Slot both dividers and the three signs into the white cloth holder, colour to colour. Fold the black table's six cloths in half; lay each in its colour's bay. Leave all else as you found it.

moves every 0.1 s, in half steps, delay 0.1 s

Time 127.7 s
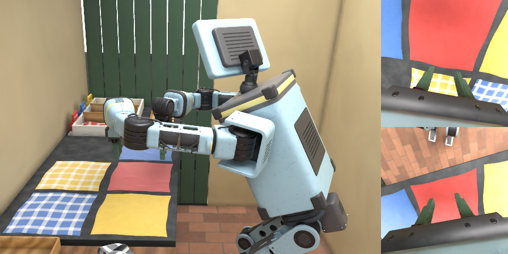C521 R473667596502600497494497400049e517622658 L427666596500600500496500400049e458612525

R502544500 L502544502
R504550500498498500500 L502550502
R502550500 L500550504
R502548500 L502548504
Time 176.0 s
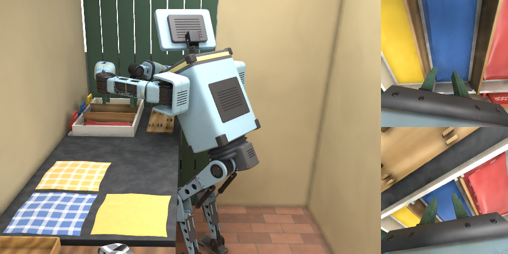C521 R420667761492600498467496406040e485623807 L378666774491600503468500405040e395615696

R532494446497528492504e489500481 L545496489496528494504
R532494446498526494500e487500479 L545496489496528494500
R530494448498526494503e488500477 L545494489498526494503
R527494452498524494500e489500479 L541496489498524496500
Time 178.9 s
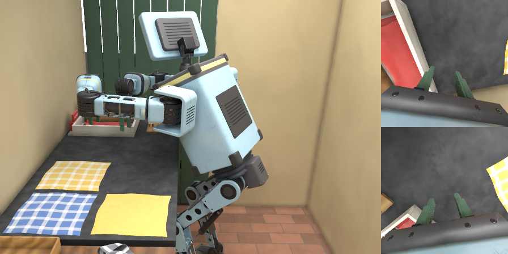C521 R422664663501600497456498410047e457621734 L381664682499600501456500410047e396614609

B482528522
B484525519
B487522516
B490518513
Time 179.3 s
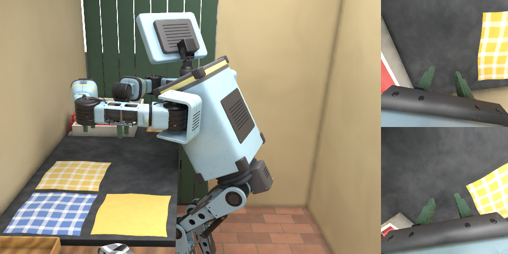C521 R423664642501600497461498408047e453621714 L381664659499600501462500407047e401614586

B492513510
B495508507
B498504503
B500503502
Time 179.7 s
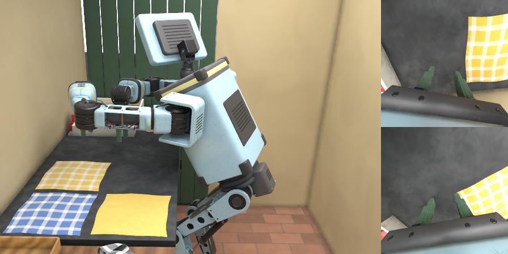C521 R424664633501600497464498407047e452621705 L381664649499600501465500406047e404614575

B501508505
B501515509
R498500494500500498500 B501522513
B502528516
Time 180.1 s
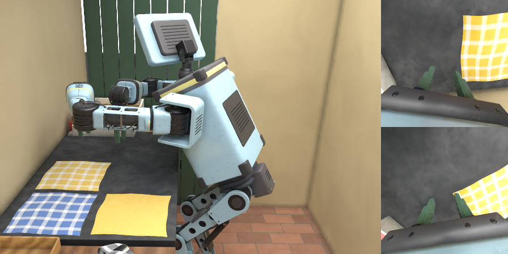C521 R422664628502600497466497406047e449621701 L379664643499600500467500406047e403614570

B502531518
R500502500 B502533519
B502533519
B502532519
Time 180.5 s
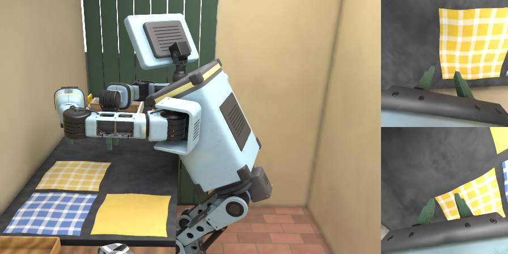C521 R416664609503600497471498404047e440621684 L372664621499600501472500404047e401614551

B502530518
B502526515
B502520512
B501514508
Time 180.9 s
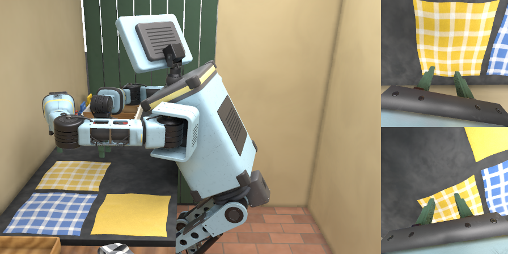C521 R412664592503600497476498403047e431621668 L367664602499600501477500403047e399614533

B501507504
hold
hold
B500501501
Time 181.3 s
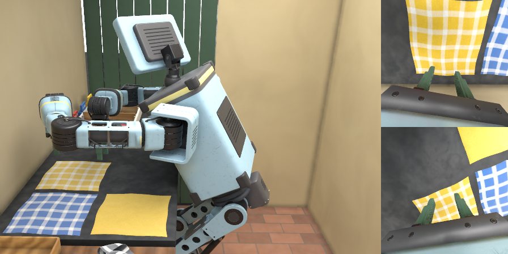C521 R411664589503600497477498403047e429621663 L366664598499600501478500402047e399614527

B500503502
B500505503
B500505503
B501506503
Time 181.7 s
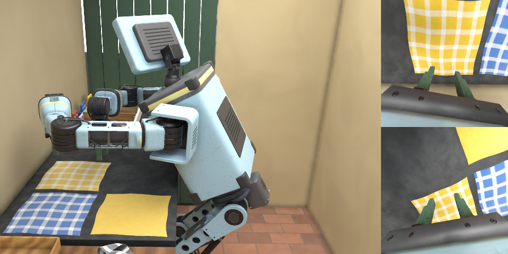C521 R411664587503600497478498403047e428621661 L366664596499600501479500402047e399614526

B501506503
B500507504
B500508505
B501508505
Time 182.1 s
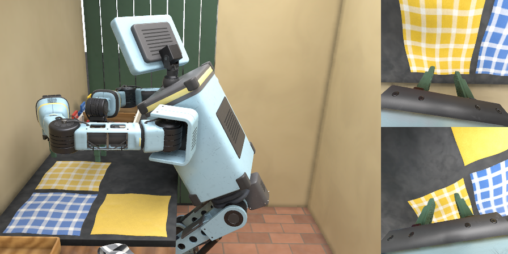C521 R410664583503600497479498402047e427621658 L365664592499600500480500402047e399614522

B501509505
B501509505
B501510506
B501510506
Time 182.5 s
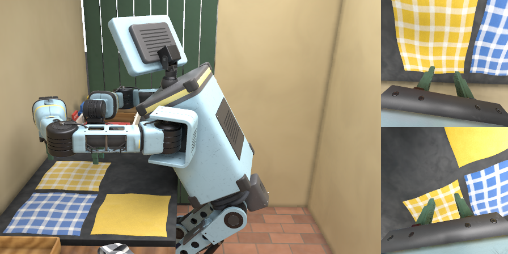C521 R409664578503600497480498402047e425621653 L364664585499600500481500402047e399614517

B501510506
B501510506
B501511506
B500511506
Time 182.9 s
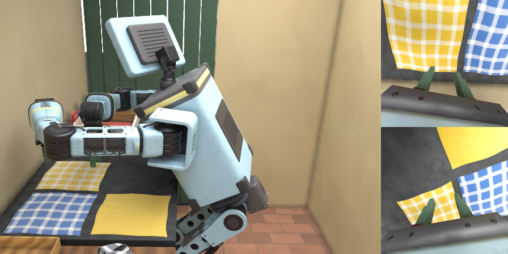C521 R408664571503600497482498402047e422621647 L363664578499600500483500401047e399614510

B500511506
B501510507
B501510506
B501510506
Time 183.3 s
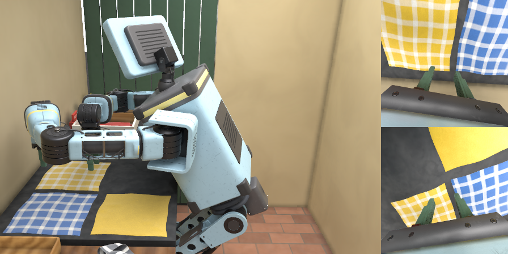C521 R407664565503600497484498401047e420621641 L362664571498600500485500401047e399614503

B501510506
B501509506
B501508505
B501508504
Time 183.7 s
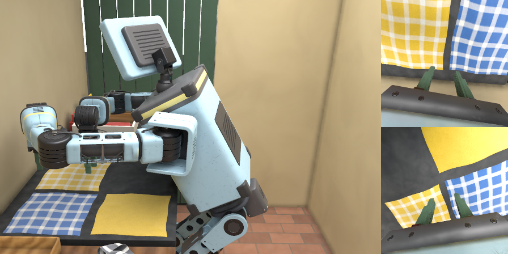C521 R406664559503600497486498401047e418621635 L361664564499600500487500401047e400614497

B500508504
B500507504
B500506504
B501505503
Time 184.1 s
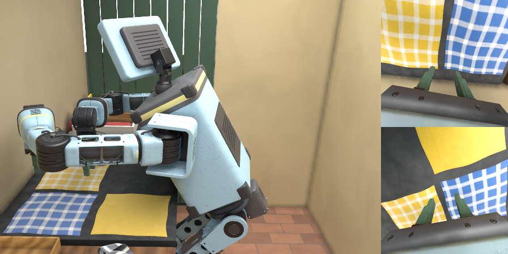C521 R406664554503600497487498401047e416621630 L360664559499600500488500401047e400614493

B501504502
B500503502
hold
B500501501
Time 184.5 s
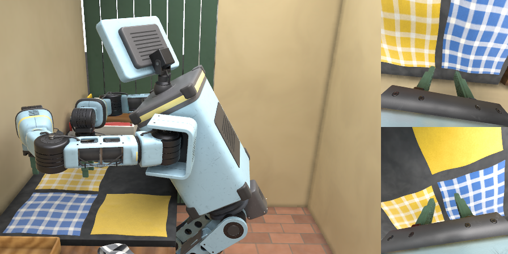C521 R406664552503600497488498401047e415621628 L360664557499600500489500401047e400614490

hold
R498500500
hold
hold
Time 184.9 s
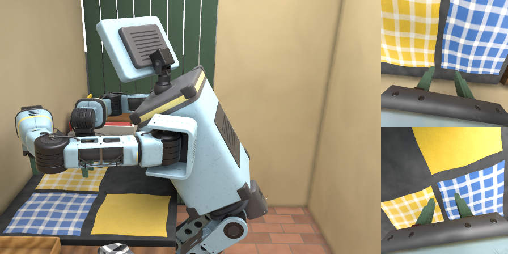C521 R406664552503600497488498401047e415621628 L360664556499600500489500401047e400614490

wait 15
R499504508 L499504508
R499510520 L499508518
R498516534500498500500 L498516530500498500500
R499520542 L495520540
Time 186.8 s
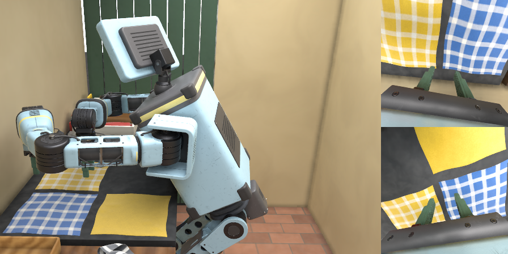C521 R405666555503600497488498401047e415622630 L360665559499600500489500401047e400615491

R499522546500498500500 L495520544500498500500
R499522546 L497520544500498500500
R499522546500498498500 L497522542500498500500
R497520546500496498500 L495522542500498500500
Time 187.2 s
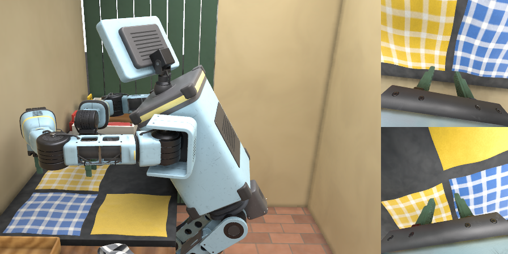C521 R405671565503600497489498401047e415626639 L359670568499600500491500400047e398617500

R497522546 L495520544500496500500
R499522544500498500500 L497520544
R499522544500498500500 L497520544500498500500
R499522546500498500500 L495520542
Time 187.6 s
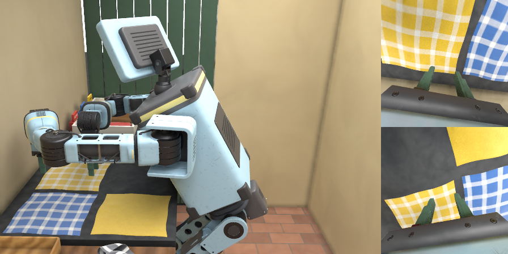C521 R405675575503600497491498400047e416629649 L358674578499600500493500400047e397619509

R499522546e511508547 L495522542500498500500
R497522546500498500500e511504543 L497522542
R497522546500496500500 L497520542500498500500
R499522546 L495520542500498500500
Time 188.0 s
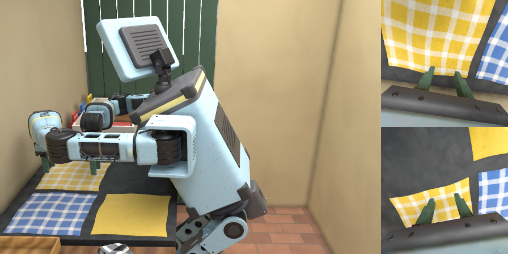C521 R404680585503600497493497400047e418631659 L357679587500600500494500400047e397622519

R499522544500498498500 L495522542500496500500
R499524540 L497524540
R498522528 L498522528
R499520514 L499520514
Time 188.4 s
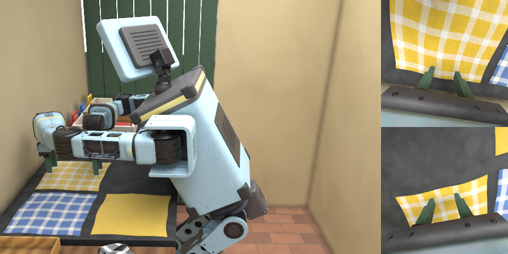C521 R404686594503600497494498400047e422634668 L356684596500600500496500400047e399624530

R500518504 L498520504
R500516500 L500518500
R500512500 L500512500
R500508500 L500506500
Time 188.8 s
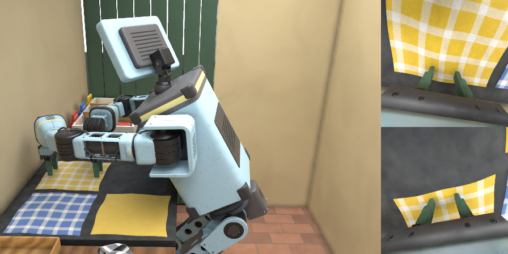C521 R404689595503600498494498400047e423636670 L356688597500600500496500400047e399627533

hold
L500502500
hold
hold
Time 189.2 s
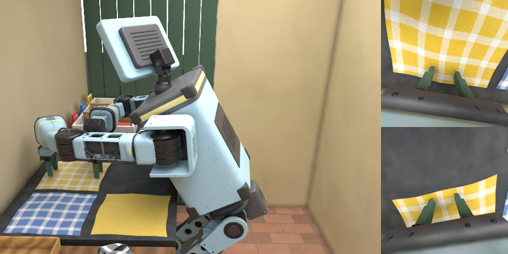C521 R404690595503600498494498400047e423637670 L356689597500600500496500400047e399627533

R500502500
R502506500502498502500 L498506500502500500500
R504510502 L498512500504500502500
R502510502 L498512498
R502508502502500500500 L500508498500500500500
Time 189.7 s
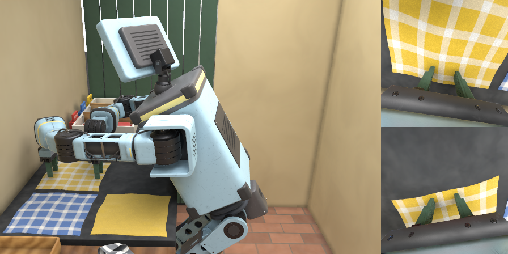C521 R404691595502600498495499400047e423637670 L356690597499600501496501400047e399628532

L498510500
hold
hold
L500508498
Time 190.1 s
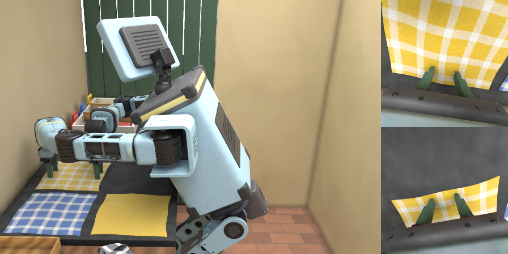C521 R404691595502600499495499400047e423637669 L356690597499600501496501400047e400628532

hold
R502506502
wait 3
L498506500498500500500
hold
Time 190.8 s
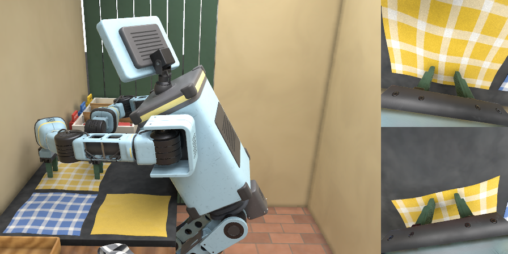C521 R404691595502600499495499400047e423637670 L356690597499600501496501400047e399628532

L500508498
hold
hold
hold
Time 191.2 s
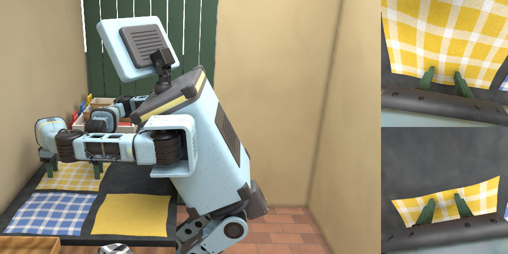C521 R404691595502600499495499400047e423637670 L356690597498600501496500400047e399628533

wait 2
L500506500498500500500
R500508502
L500508498
R502506502500500498496 L500508498498500498496
L500508498498500498500
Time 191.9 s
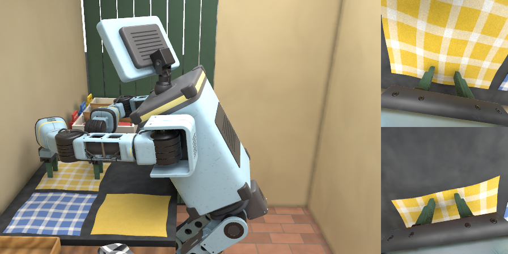C521 R404691595502600499495499400047e423637669 L356690597498600500496500400047e400628533

hold
hold
R500508500500500500494 L498508498498500500495
hold
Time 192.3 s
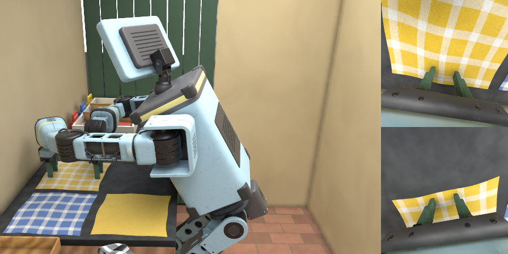C521 R404691596502600499495499400044e423637670 L356690597499600500496500400044e400628533

R500506500
hold
R500506500500500498495 L500508498498500500495
hold
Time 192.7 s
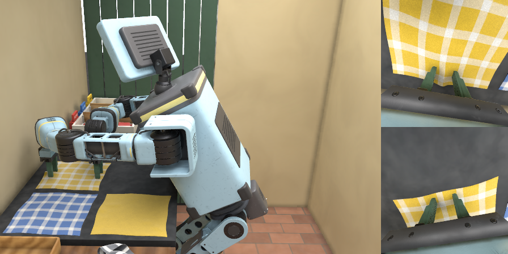C521 R404691596502600499495499400034e423637670 L356690597499600500496500400035e400628533

hold
hold
R500506500500500500495 L498508496498500500495
hold
hold
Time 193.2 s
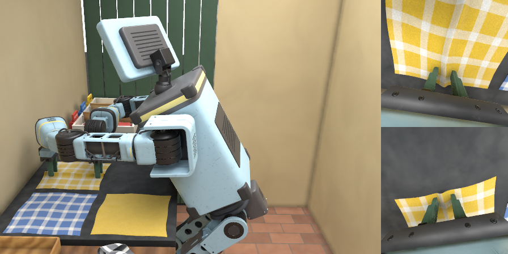C521 R404691595502600499496499400030e423637669 L356690597498600500496500400030e400628533

hold
R500508502500500500494 L498508496498498498494
hold
R500506500 L500508496498500500500
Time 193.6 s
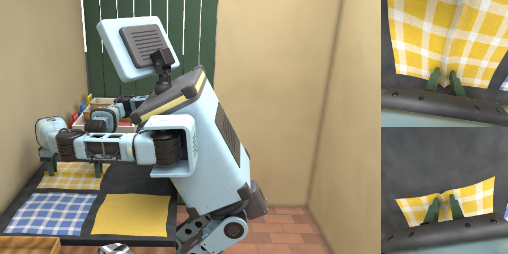C521 R404691595502600499496499400025e423637670 L356690597499600500496500400025e400628534

hold
R500506500500502498496 L498508496498500500495
hold
hold
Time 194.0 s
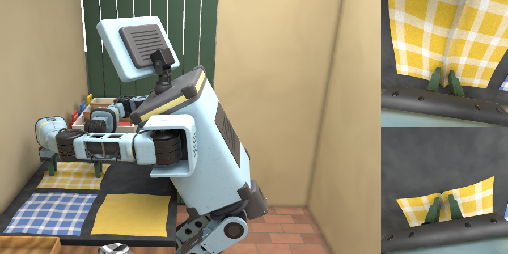C521 R404691595502600499495499400021e423637669 L356690597499600500496500400021e400628533

hold
R500508502500500500494 L498508494498500500495
hold
R500506500
L498510496
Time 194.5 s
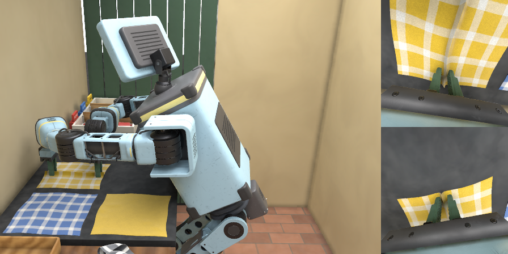C521 R404691595502600499495499400016e423637670 L356690597498600500496500400016e400628533

R500506500500500498492 L498508496498498498492
R500506500500500498492 L498508496498500500492
R500506500500500500495 L498508496500500500495
hold
